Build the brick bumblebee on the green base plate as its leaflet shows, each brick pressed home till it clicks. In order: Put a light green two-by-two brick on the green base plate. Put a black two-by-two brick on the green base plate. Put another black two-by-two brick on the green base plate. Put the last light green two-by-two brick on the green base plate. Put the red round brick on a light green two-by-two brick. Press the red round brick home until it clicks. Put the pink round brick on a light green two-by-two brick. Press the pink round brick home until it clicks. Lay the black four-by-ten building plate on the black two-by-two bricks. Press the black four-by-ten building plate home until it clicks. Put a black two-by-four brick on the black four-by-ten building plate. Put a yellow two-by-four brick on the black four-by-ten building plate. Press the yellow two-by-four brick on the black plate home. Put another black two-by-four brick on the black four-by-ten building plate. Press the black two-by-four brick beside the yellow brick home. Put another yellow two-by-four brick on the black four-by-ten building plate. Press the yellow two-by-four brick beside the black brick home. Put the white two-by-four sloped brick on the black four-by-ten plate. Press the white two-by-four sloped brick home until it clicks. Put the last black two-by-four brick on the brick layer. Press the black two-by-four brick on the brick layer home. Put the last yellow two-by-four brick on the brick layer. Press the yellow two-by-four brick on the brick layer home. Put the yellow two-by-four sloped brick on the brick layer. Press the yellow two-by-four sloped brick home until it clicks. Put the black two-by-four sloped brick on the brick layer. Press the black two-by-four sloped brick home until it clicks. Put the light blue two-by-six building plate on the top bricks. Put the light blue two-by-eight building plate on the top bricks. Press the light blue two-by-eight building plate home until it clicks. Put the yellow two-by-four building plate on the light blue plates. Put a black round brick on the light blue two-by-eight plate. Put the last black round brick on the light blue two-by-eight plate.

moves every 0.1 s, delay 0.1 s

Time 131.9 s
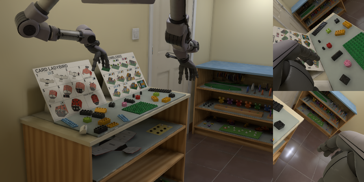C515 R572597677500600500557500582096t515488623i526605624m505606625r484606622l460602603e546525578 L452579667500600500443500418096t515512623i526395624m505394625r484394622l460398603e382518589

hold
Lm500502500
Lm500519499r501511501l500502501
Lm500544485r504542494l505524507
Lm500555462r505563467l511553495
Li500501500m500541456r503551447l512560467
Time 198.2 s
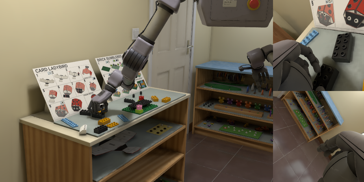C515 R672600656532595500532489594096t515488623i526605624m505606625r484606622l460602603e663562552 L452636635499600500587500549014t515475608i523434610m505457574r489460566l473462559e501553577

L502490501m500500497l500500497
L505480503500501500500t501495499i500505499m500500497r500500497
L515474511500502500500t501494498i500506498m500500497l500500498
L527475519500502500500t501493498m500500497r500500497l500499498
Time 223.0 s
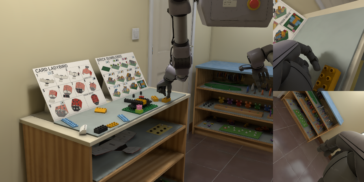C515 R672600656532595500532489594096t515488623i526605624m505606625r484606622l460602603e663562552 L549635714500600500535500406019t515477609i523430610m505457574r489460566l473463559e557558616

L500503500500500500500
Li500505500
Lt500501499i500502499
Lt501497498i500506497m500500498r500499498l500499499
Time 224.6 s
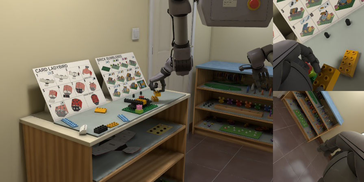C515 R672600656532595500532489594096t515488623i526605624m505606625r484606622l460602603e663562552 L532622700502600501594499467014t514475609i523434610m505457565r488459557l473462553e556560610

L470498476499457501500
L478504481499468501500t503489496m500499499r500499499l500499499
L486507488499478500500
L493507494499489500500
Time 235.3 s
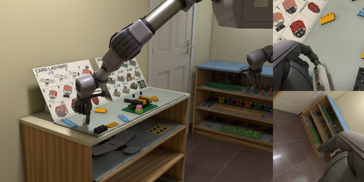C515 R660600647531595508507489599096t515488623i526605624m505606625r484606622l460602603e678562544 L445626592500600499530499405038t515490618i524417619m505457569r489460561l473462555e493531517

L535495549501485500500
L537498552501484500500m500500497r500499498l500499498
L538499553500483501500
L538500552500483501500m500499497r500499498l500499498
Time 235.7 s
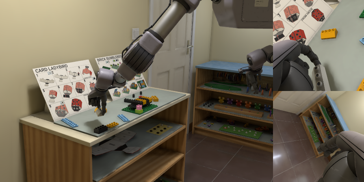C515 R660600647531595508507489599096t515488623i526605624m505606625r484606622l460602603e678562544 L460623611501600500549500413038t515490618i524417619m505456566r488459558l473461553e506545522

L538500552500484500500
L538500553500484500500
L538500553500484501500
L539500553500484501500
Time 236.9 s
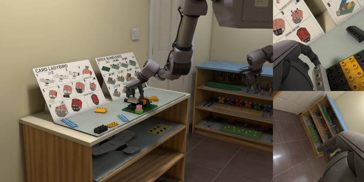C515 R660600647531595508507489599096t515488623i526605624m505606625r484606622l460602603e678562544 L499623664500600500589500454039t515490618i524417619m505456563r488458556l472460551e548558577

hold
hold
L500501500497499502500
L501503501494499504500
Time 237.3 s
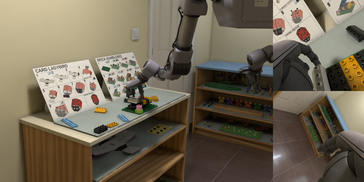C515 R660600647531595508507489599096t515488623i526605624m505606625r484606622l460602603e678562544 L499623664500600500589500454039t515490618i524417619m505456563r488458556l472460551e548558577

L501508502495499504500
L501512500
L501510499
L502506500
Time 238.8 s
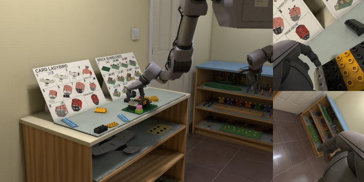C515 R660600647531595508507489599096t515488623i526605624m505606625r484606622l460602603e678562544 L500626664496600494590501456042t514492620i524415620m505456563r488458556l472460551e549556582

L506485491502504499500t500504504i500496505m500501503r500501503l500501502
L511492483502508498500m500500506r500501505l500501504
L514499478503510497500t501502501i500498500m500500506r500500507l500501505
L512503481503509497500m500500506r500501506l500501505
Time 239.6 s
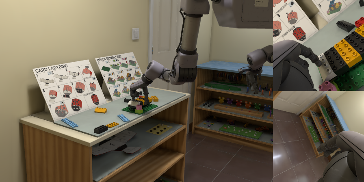C515 R660600647531595508507489599096t515488623i526605624m505606625r484606622l460602603e678562544 L506623655500600500582500442048t515497624i524411625m505456573r489460566l473462559e552563564

L502513497m500500501
L505518494
L507523491i500499501
L507523491i500499501
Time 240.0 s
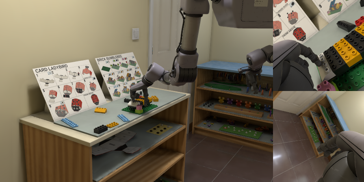C515 R660600648531595508507489599096t515488623i526605624m505606625r484606622l460602603e678562544 L506625655498600503582503442048t515497624i524410625m505456574r489460566l473463559e553563563

L506519492
L503511496
L500502500
L499497502i500502502
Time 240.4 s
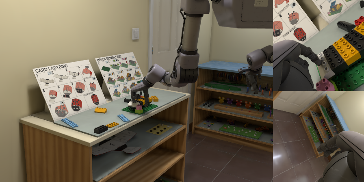C515 R660600647531595508507489599096t515488623i526605624m505606625r484606622l460602603e678562544 L507625654497600504582505442049t515497624i525408625m505456574r489460566l473463559e554563561

L499494502
L499495501
L499497501i500501499
Li500500499
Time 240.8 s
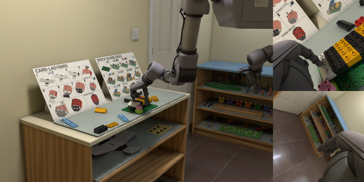C515 R660600647531595508507489599096t515488623i526605624m505606625r484606622l460602603e678562544 L506623655500600500582500442049t515497624i524410627m505456574r489460566l473463559e553563564

hold
Lt500499499
L499500498500499500500t500496494i500503496
L496499494500498500500t500492490i499506492
L488498482500493500500t500490486i499509488
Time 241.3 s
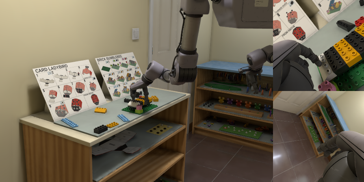C515 R660600647531595508507489599096t515488623i526605624m505606625r484606622l460602603e678562544 L506623655500600500582500443046t515495623i524411625m505456574r489460566l473463559e552563564

L480498468500488500500t500490489i499509488
L472499456500483500500t500490494i499509492
L467499449500480500500t500496498i499509496
L464499445500478500500t500497499i500503499
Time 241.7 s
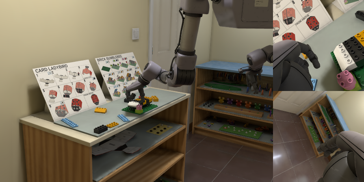C515 R660600647531595508507489599096t515488623i526605624m505606625r484606622l460602603e678562544 L499622642500600500590500457027t515482609i524424611m505456574r489460566l473463559e548564555

L464500444500478500500t500497499i500503499
L465500446499479500500t500498499i500502499
L465501446499479500500t501496499i500505498m500500498r500499498l500500499
L464502444499478500500t500499500i500501500m500501500r500500501l500500501
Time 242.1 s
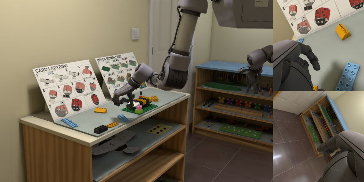C515 R660600647531595508507489599096t515488623i526605624m505606625r484606622l460602603e678562544 L484622619500600500599500487020t515478608i523429609m505456574r489460566l473463559e537563540

L465504445500478500500i500501500r500500501l500500501
L466507448500479500500t500497500i500503500m500500499r500500499l500500499
L468510451499481500500t500500501i500499501m500499500r500499500l500499500
L476512462499486500500r500500501l500499500
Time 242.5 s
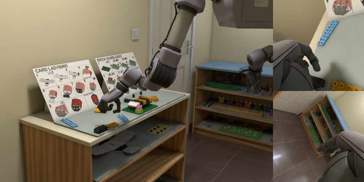C515 R660600647530595508507489599096t515488623i526605624m505606625r484606622l460602603e678562544 L468624596500600501598499519017t516476608i523432609m505457574r489460566l473463559e524557526

L485512475499491500500m500500501r500500501l500500501
L494510489500495500500t500501500
L498506497
L500503501
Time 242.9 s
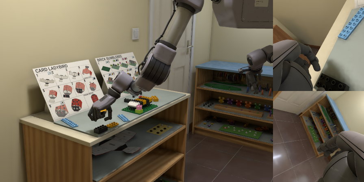C515 R660600647531595508507489599096t515488623i526605624m505606625r484606622l460602603e678562544 L461629585501600500594499533018t515477609i523430610m505456574r489460566l473462560e519554523

hold
hold
hold
L501509500
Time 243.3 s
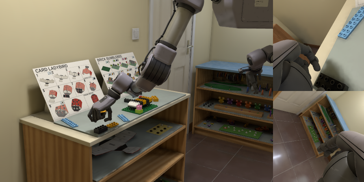C515 R660600647531595508507489599096t515488623i526605624m505606625r484606622l460602603e678562544 L461629585500600501594499534018t515477609i523430610m505456574r489460566l473462560e519554523

L501517500
L501517500
L500511500t500498500i500502500
L499506500t500495500i500505500
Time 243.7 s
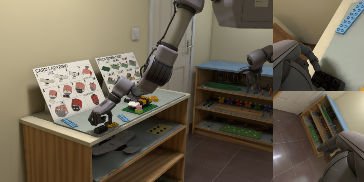C515 R661600647531595508507489599096t515488623i526605624m505606625r484606622l460602603e678562544 L461635585501600500594499534018t515477609i523430610m505456574r489460566l473462560e522556526

L500503500
Li500505500
L500501500t501500499i500503499
Lt501496498i500506497m500500498r500500498l500500498
L501499500t501497498i500504498m500500497r500500497
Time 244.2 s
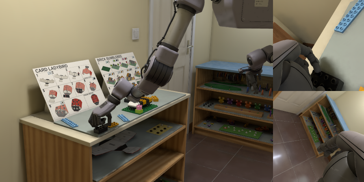C515 R660600647531595508507489599096t515488623i526605624m505606625r484606622l460602603e678562544 L461636585500600500594500534014t515474609i523434610m505456574r489460566l473462560e522556527

L501489500t501495499i500504499m500500497r500500497l500500497
L501478501499501501500t501494498i500505498m500500497r500500497
L507468504499506501500i500506498m500500497l500500498
L518466510500512500500t501493498i500507497m500500497r500499498l500499498
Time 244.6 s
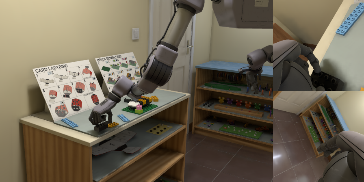C515 R660600647531595508507489599096t515488623i526605624m505606625r484606622l460602603e678562544 L461632585500600500594500533014t515475609i523434610m505456571r489460563l473462557e521555524

L534475518500522499500
L548485526500532499500t501491497i499508496m500500498r500499498l500499498
L558494532500538499500
L558499532500539499500t501490497i499510496m500499498r500499497l500499498
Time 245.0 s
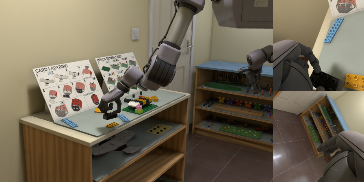C515 R660600647531595508507489599096t515488623i526605624m505606625r484606622l460602603e678562544 L475620592500600500600500503014t515475609i523434610m505456568r488459560l473461555e526555516

L557500532501538499500
L555500531501536499500t502489496i499511495m500499498l500499498
L542500524501528499500t502488495m500500498r500500498
L526500516501518499500
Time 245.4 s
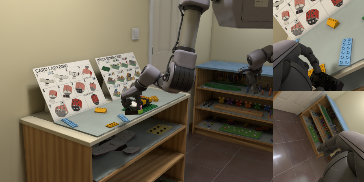C515 R660600647531595508507489599096t515488623i526605624m505606625r484606622l460602603e678562544 L499620605501600499587499451015t514475609i523435610m505455565r488458558l472460552e543559515

L512501507501509500500
hold
L501501500500501499500
hold
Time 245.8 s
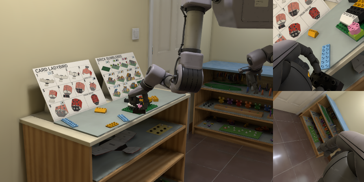C515 R661600647531595508507489599096t515488623i526605624m505606625r484606622l460602603e678562544 L506620609500600500577500437014t514474609i523434610m505455564r488458556l472460552e549560516

Lt503488495m500500499r500499500l500500499
B501501499
B503504492
B507512480
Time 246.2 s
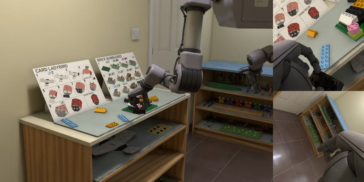C515 R661600647531595508507489599096t515488623i526605624m505606625r484606622l460602603e678562544 L506620609501600500577499436014t514475609i523434610m505455563r488457556l472460551e548560516

B512520465
B518528451
B523535439
B526540431
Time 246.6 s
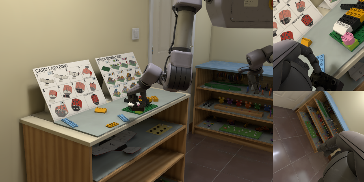C515 R662600646531595505516489598096t515488623i526605624m505606625r484606622l460602603e670562541 L504620622501600499571499429014t514475609i523434610m505455563r488457556l472460551e538560526

B527542426
B528542425
B527541427
B525538432
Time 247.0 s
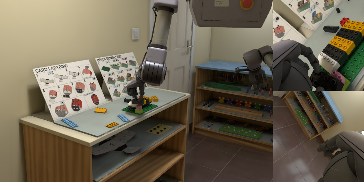C515 R663600642531595499536489593096t515488623i526605624m505606625r484606622l460602603e650562538 L504620652501600499554499416014t514475609i523434610m505455563r488457556l472460551e517560551

B523534439
B518528451
B513521464
B507512479
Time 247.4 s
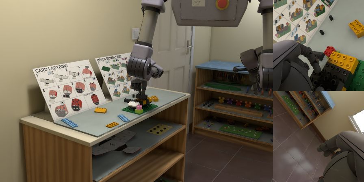C515 R664600639531595493552489584096t515488623i526605624m505606625r484606622l460602603e632562539 L510620678501600499538499408014t514475609i523434610m505455563r488457556l472460551e504560576

hold
hold
hold
hold
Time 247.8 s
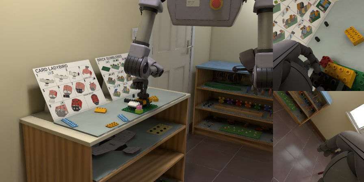C515 R665600638531595492556489582096t515488623i526605624m505606625r484606622l460602603e628562540 L512620683501600499535499406014t514475609i523434610m505455563r488457556l472460551e502560581

hold
Lt504488495
hold
hold
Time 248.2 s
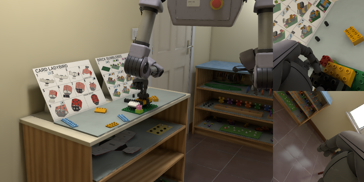C515 R665600638531595492556489582096t515488623i526605624m505606625r484606622l460602603e629562540 L512620683501600499535499406014t515475609i523434610m505455563r488457556l472460551e502560581

L501503500501501500500
L501505500502502500500
L501504499502501500500
L500503500
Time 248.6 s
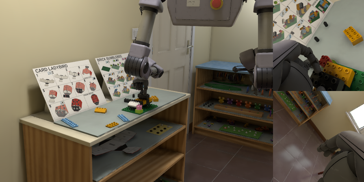C515 R665600638531595492556489582096t515488623i526605624m505606625r484606622l460602603e629562540 L512621683501600500533500406015t516475609i523434610m505455563r488457556l472460551e502560580

L500503500
L500504500
L500508498
L500512496
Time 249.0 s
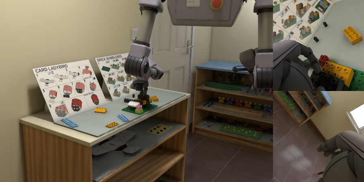C515 R665600638531595492556489582096t515488623i526605624m505606625r484606622l460602603e629562540 L512622683501600502533501406015t516475609i523434610m505455563r488457556l472460551e502560580

L500515494
L501518493t501488497
L501517493
hold
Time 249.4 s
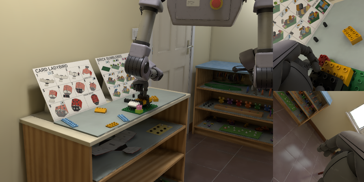C515 R664600639530595492556489582096t515488623i526605624m505606625r484606622l460602603e629562540 L512623683501600503533503406015t516474606i523433608m505455563r488457556l472460551e503560579

hold
L500510496499500500500
L500504498
L500501499500500500500
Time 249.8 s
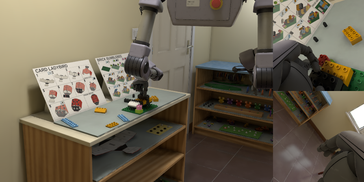C515 R665600639530595492556489582096t515488623i526605624m505606625r484606622l460602603e628562540 L512623683502600503533502406015t516474606i523433608m505455563r488457556l472460551e502560579

L500499500
L500497500
L500496500
L500496500
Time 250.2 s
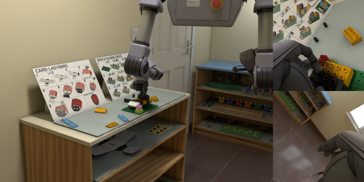C515 R665600638531595492556489582096t515488623i526605624m505606625r484606622l460602603e629562540 L512622683502600503533502406014t515474608i523434610m505455563r488457556l472460551e502560580

hold
L500499501
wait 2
L500501500
L500502501
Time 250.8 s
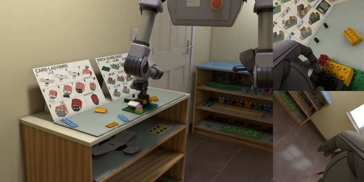C515 R665600638531595492556489582096t515488623i526605624m505606625r484606622l460602603e629562540 L512622683502600503533502406014t515474609i523434610m505455563r488457556l472460551e502560580

L500503501
L500503500t501491497i499509496
Lt501497499i500503499
L499500500t500501500i500499500
L499497500
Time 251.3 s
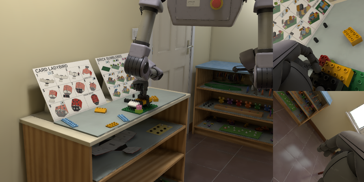C515 R665600638531595492556489582096t515488623i526605624m505606625r484606622l460602603e629562540 L512622683502600503533502406014t515474608i523434610m505455563r488457556l472460551e502560580

L500493500t501498500i500503499m500501511r500503510l501502509
L501494501498497501500t501493498i499507497m500501509r500503508l501502507
L501498501497495501500t501489496i499510495m500500504r500501504l500501503
L501501501498496501500t500499500i500501500m500500503r500500503l500500503
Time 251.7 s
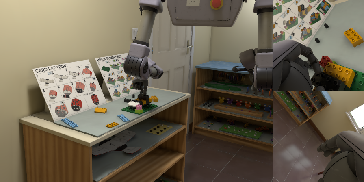C515 R665600638531595492556489582096t515488623i526605624m505606625r484606622l460602603e629562540 L512621683501600502535501406011t516472608i522437609m505457571r489460563l473462557e502560580

L500503500t500500501i500499502m500500503
L500509499t499503502i500497503
L501514498t500499499i500504499m500499500r500500499l500500499
L501518495t500500501i500500501m500500501r500500501l500501500
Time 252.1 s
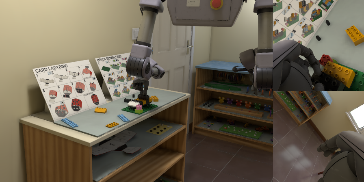C515 R665600638531595492556489582096t515488623i526605624m505606625r484606622l460602603e629562540 L512622683500600500538500408006t516469608i522439609m505457574r489460566l473462560e504561581

L501523491t501498501i500501500m500501500r500501500
L501521491t501496501i500501500m500500497r500500498l500500498
L500518491t501494501i500504500m500500497
L500509495t501492501i499506500m500500497r500500497
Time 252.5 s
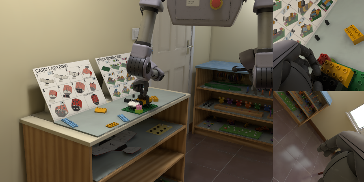C515 R664600639530595492556489582096t515488623i526605624m505606625r484606622l460602603e628562540 L512624683500600502538502407003t516467603i522442605m505457573r489460565l473463559e505561581

L499499499m500500497r500500497l500500498
L499493502i500502502m500500497l500500498
L499490504t500500502i500498502m500500497r500500497l500500498
L500493502t499508504i501492504m500500505r500500505l500500504
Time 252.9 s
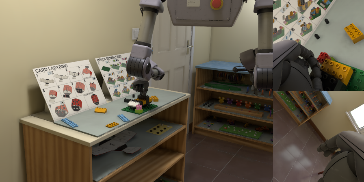C515 R665600638531595492556489582096t515488623i526605624m505606625r484606622l460602603e629562540 L512623683500600500538500408000t516460604i521447605m505456569r489460561l473463556e504561581

hold
hold
hold
R500500500
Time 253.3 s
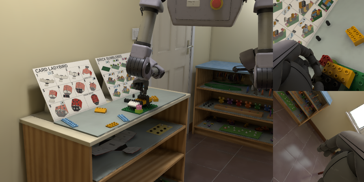C515 R665600638531595492556489582096t515488623i526605624m505606625r484606622l460602603e629562540 L512621683500600500538500408005t515468608i522439609m505456574r489460566l473463560e504561581

L500500500
L500498500
L500496500
L500495500
L500495501500501500500t500501500i500499500
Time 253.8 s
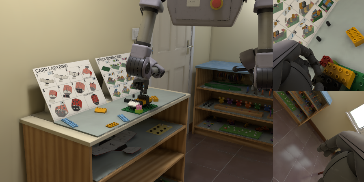C515 R665600638531595492556489582096t515488623i526605624m505606625r484606622l460602603e629562540 L512620683500600500538500408005t515468608i522439609m505456574r489460566l473462560e504561581

L503497507500504500500t500505500i500495500
L508499515500509500500t500509501i501492500
L515500530500517500500t500508500i501492500
L520502541500524500500
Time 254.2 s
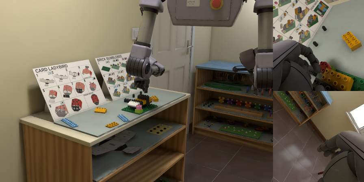C515 R665600638531595492556489582096t515488623i526605624m505606625r484606622l460602603e629562540 L515619688500600500529500404014t515474609i523433609m505456574r489460566l473462560e504561584

L524504549500529500500
L526508550500530500500
L526512549500530500500
L524514546500528500500
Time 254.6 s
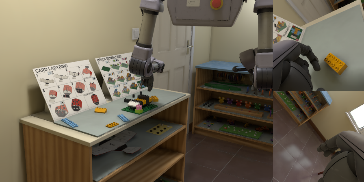C515 R665600638531595492556489582096t515488623i526605624m505606625r484606622l460602603e629562540 L525622708500600500488499401019t515477608i523430609m505456574r489460566l473462560e506564601

L517515535501521499500
L511515522501514499500
L505512509500506500500
L502508502
